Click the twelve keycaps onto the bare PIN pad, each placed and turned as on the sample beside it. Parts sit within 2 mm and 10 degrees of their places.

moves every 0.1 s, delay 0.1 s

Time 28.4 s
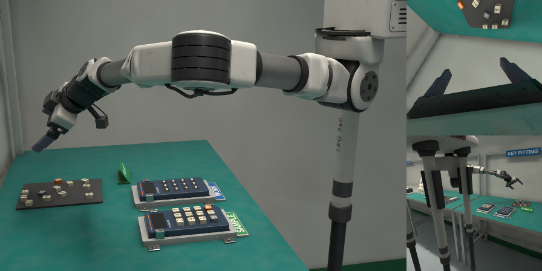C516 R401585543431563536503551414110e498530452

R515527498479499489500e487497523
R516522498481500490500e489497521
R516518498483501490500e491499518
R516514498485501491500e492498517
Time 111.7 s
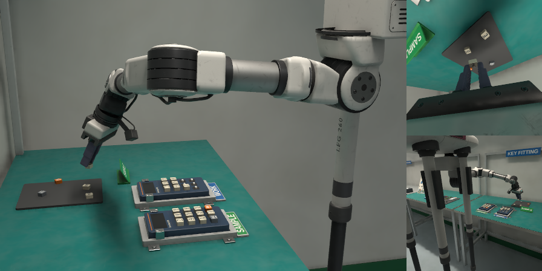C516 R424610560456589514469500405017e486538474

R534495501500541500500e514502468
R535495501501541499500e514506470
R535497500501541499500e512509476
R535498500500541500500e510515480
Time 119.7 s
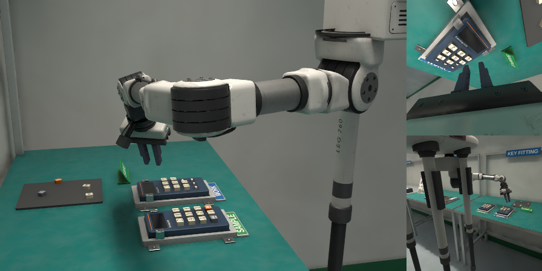C516 R465607556507589544401500517021e498548449

R470500496499459500500
R469500495499459500500
R470502495500459500500e495481510
R470502495500459500500
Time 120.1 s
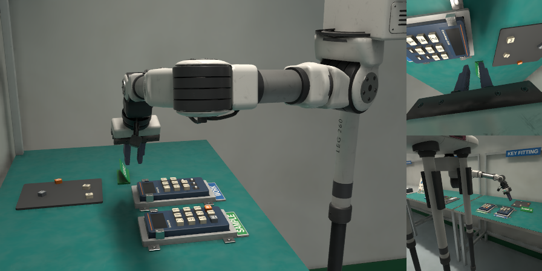C516 R452607554482590540409500460021e499540449

R470503495499459500500
R471505494499459499500
R471506495500459500500e485497526
R472507495500458500500e484499529
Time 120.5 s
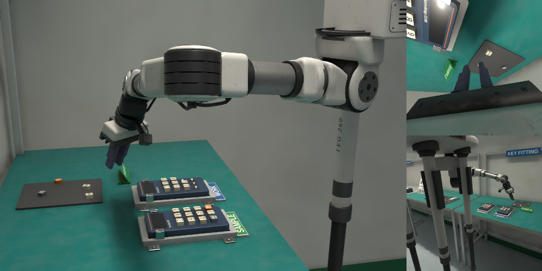C516 R440609552464590523446500416021e495536456

R473509495500459500500e484504530
R474512494500459500500e484509532
R476516494500461500500e485511533
R480520496500466500500e487513532
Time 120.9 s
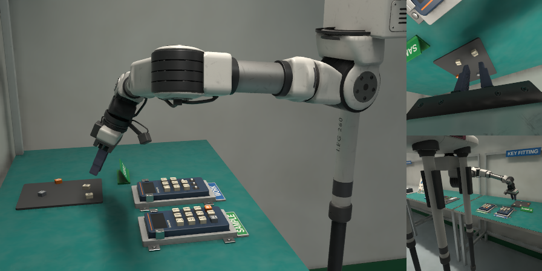C516 R428613550457590499502500400021e488537468

R488520498500478500500
R495516498500489500500
R498509499
hold
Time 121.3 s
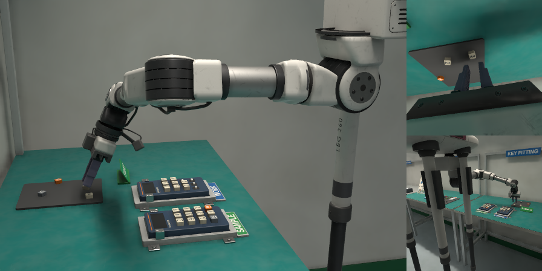C516 R424620549459590487530500405021e485543477

hold
hold
R500505500
R500510500
R500513500
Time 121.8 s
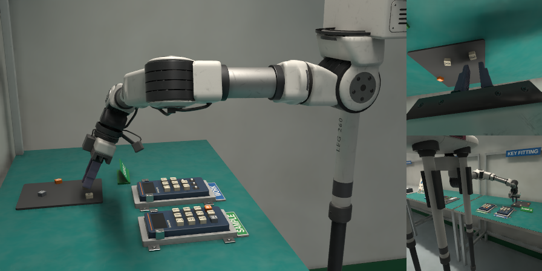C516 R424621549459590487530500404021e485544477

R500512500
R500509500
R500506500
hold
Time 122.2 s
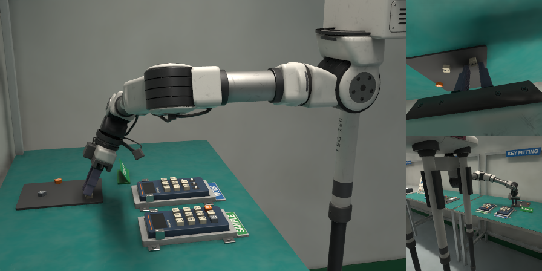C516 R424626549459590488530500404021e484547478

hold
R500500500500499500479
hold
R500500500500500500500
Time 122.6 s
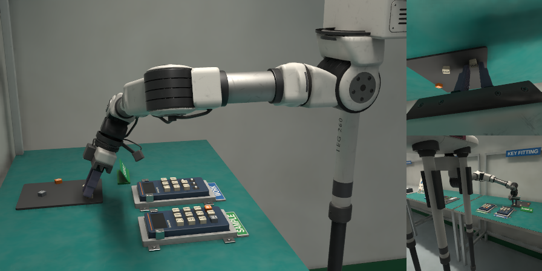C516 R424627549459590487530500405021e484547478

hold
hold
hold
hold
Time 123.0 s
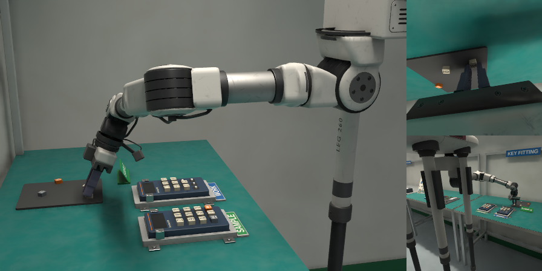C516 R424627549459590487530500405014e484547478

hold
R500493500
R501485501500502500500e501488498
R507477502500508500500
R514472504500516500500
R526471508500526500500
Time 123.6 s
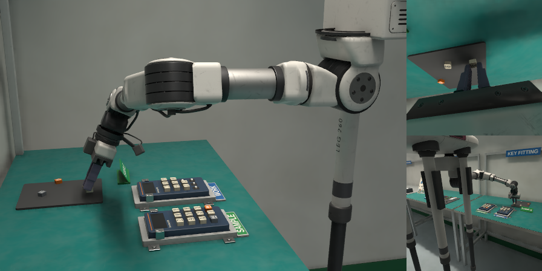C516 R425621549459590489525500403014e485543476

R537473511500533500500e513478472
R545479513500537500500e514480473
R549484514500539500500e515485473
R552491515500539499500e514493474
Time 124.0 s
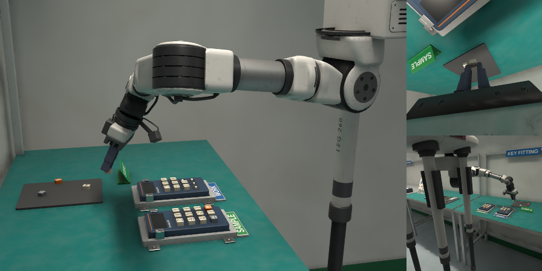C516 R439610553457590507482500402014e490535465

R552494515500539499500e512495480
R553499515500539500500e510498484
R553502515501539500500e509500485
R552507514501538499500e506504489
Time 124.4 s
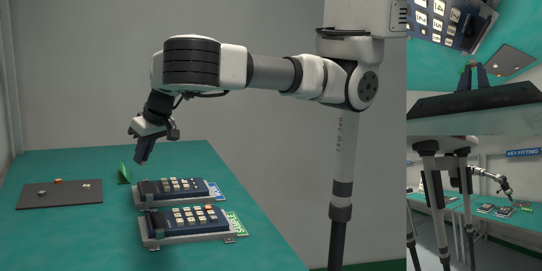C516 R457607559466590526438499422014e495532457

R548512513500536499500e501507496
R539517511500529500500e498511500
R528519508500521500500e497512501
R516518504500512500500e497512502
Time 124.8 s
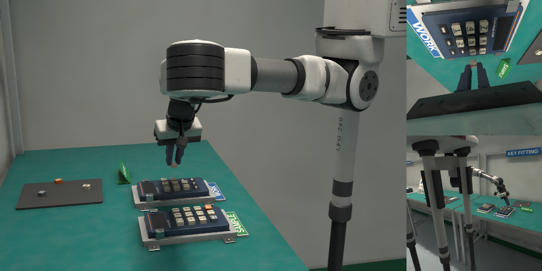C516 R480612565485590541405499468014e496535454

R507515501500505500500e498509501
R501509500e499505500
R500504500e499502502
R499500500500500500500
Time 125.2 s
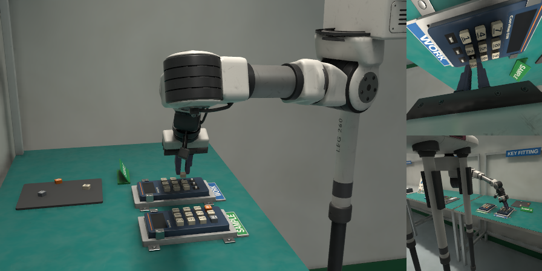C516 R484618566490590542402499479014e495539455

R500500500
hold
hold
R500502501
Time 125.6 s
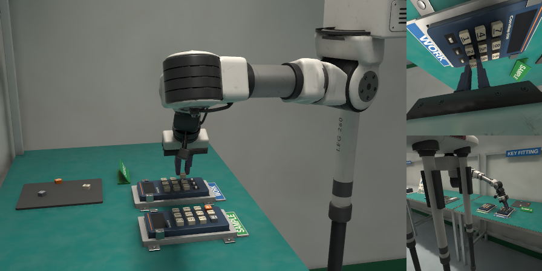C516 R484618566490590542402499479014e495539455

R500504501
R500505500
R500504500
R500504500
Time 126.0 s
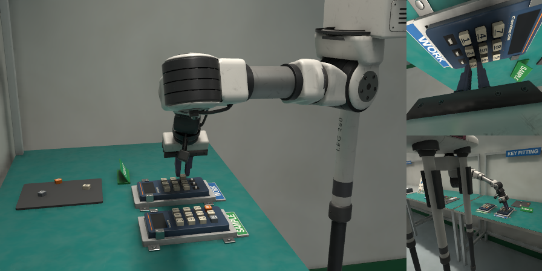C516 R484620566490590542402499479014e495540455

R500503500
R500503500
R500504500
hold
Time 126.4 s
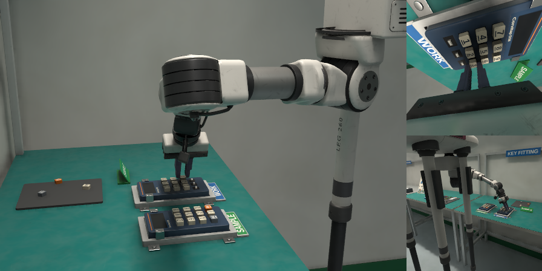C516 R484620566490590542402499479014e495540455

hold
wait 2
R501500500499500500510
R501500500499500500503
hold
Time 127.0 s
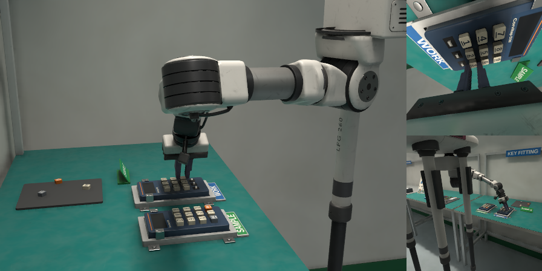C516 R484621566490590542402499478014e494541455

hold
hold
hold
hold
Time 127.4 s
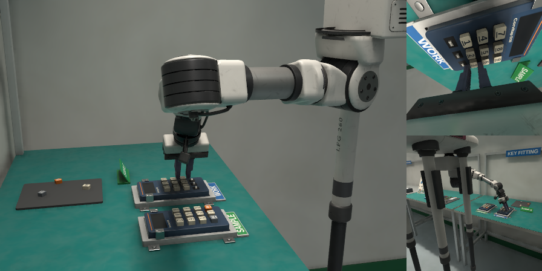C516 R484621566490590542402499478017e494540456

hold
R500498501
R500496501
R499495501
R499495501
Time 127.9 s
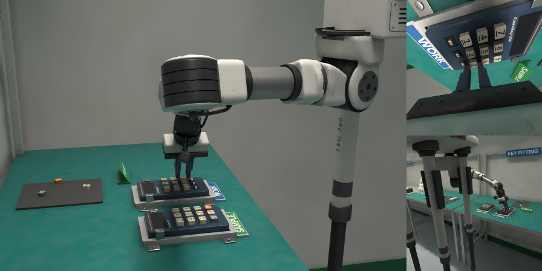C516 R484620566490590542402499478017e494540456

hold
hold
hold
R500500500500500500483
hold
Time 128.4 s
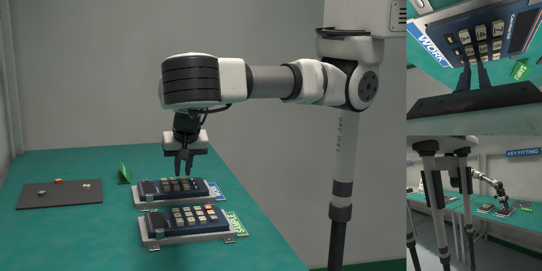C516 R484619566490590542402499478017e494539456

hold
hold
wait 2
R500501500
R500503500
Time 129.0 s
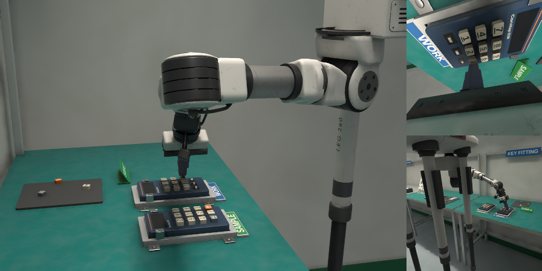C516 R484619566490590542402499478000e494539456

R499505501
R500507501
R500509500
R500512500500500499500
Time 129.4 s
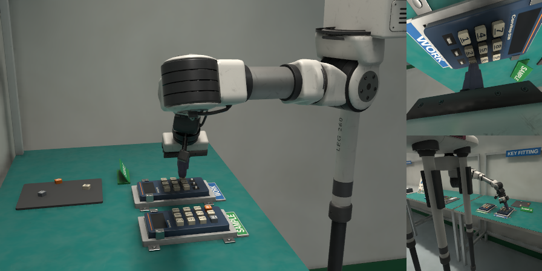C516 R484620567489590542402499478000e494540456

R500514500
hold
hold
R500506500e498499504
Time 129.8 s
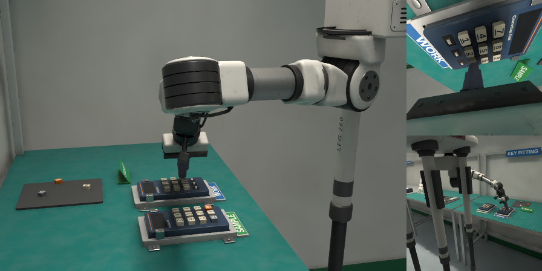C516 R484620567489590543402499479000e494541456

R500499500e499493503
R499492500
R495485500500499500524
R485481498500495500500
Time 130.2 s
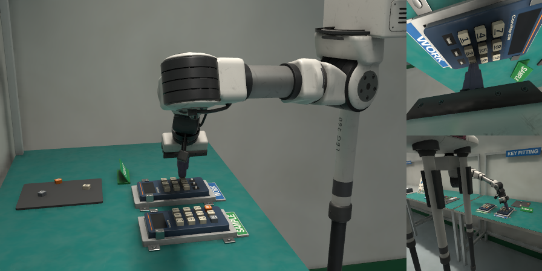C516 R484619567490590542402499479000e494539456

R473481496500492500500
R460482494501488500500e503489499
R449484493501484500500
R441488492501481500500
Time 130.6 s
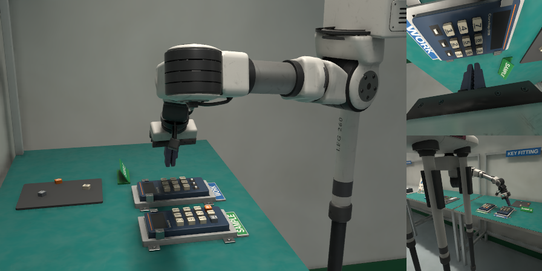C516 R473611565486590541405499468010e495535455

R436491491500480501500e495500508
R433495491500480501500e493501511
R432497491501479501500e491500516
R433501491501479501500e489505519
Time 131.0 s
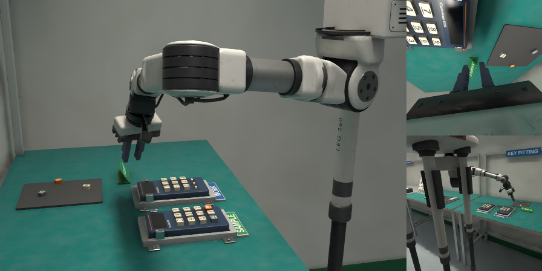C516 R447607561475590536418500443024e494535458

R433503490501479501500e488506522
R433506490500479501500e487511525
R434509490500480501500e486511530
R439512492500481502500
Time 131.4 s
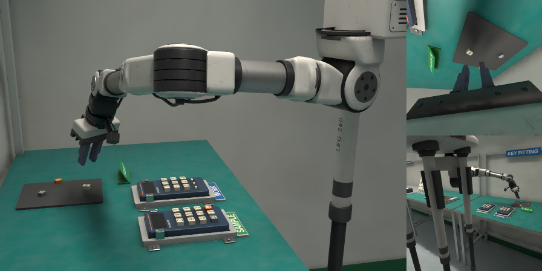C516 R420608557465589528438500421024e489537467

R446516493500483502500
R458519494500486501500
R470521495500490501500
R483520497500495501500e496512515
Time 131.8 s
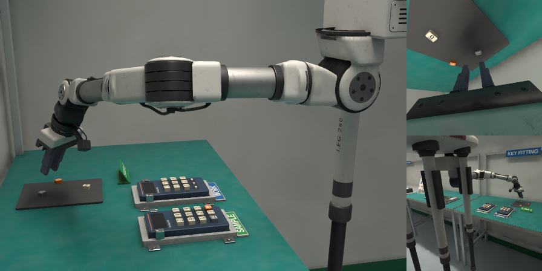C516 R397614554458589519459500409024e484544480

R492517499500498501500e498506508
R498510501e499503504
Re500501501
hold
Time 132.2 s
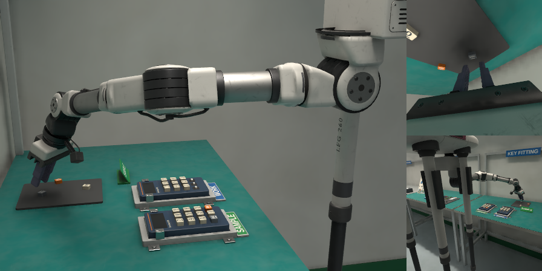C516 R393621553457589517464500407024e483548484

hold
R500506500
R500510500
R500512500
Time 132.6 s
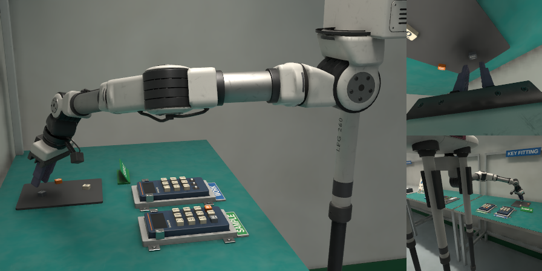C516 R393621553457588517464500407024e483548484

R500511500
R500509500
R500506500
hold
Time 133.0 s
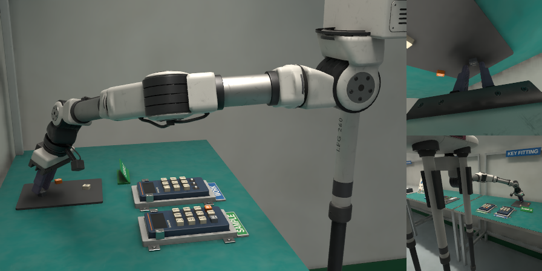C516 R393626553457589517464500407024e483551485

hold
R499500500500500500476
hold
R500500500
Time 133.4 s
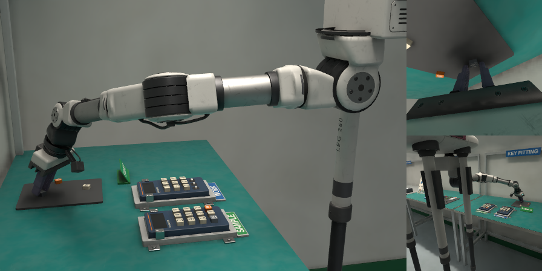C516 R392627553457589517464500407023e483552485

hold
hold
hold
R500493500
R502485500500502500500
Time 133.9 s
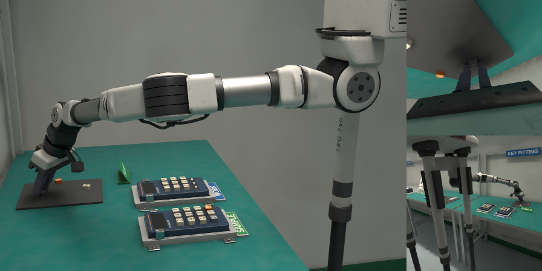C516 R392626553457589517464500407017e483552485

R510477500500508500500
R520475500500516500500
R533475500500526500500
R544477501500534500500
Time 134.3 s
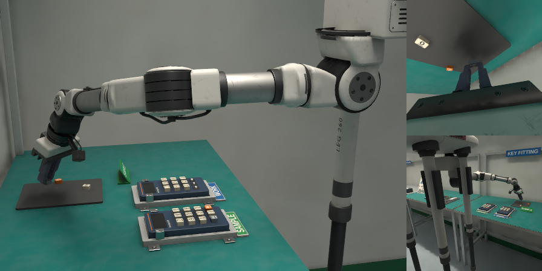C516 R398617553460588523449500414017e484548479

R552482501500539499500
R555486502501540499500
R556490501501540499500e513502471
R557492501500541499500e512500477
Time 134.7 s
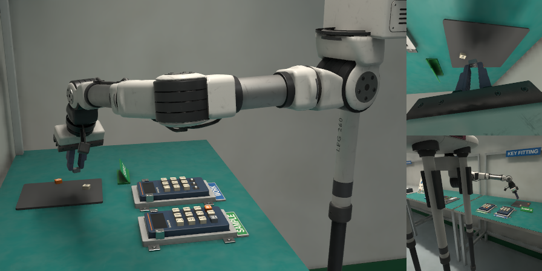C516 R419610554477588541412499452017e490548463

R558494501500541499500e509505484
R558496500500541499500e508512487
R557497499501540499500e506512491
R558499499500540499500e505510493
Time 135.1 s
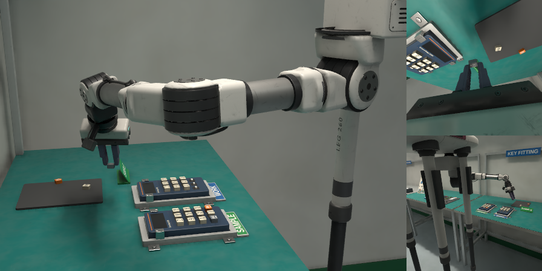C516 R443607554503589546400499508017e494549455

R558501500500541499500e501508499
R558502499500541499500e499507502
R558504499500541499500e497506505
R557506498500540499500e496506507
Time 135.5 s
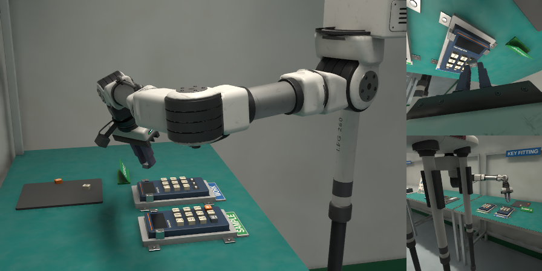C516 R466608553528589537421499561017e496553453

R555509498500539499500e494507511
R551511498500537499500e493507513
R542515498500530500500e494506511
R532517499500521500500
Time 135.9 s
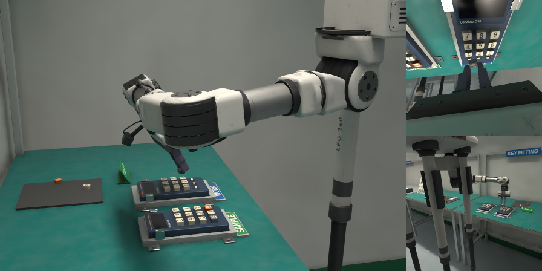C516 R488612553543588517464500593017e494555457

R519517499500512499500
R508514500
R502509500500501500500
hold
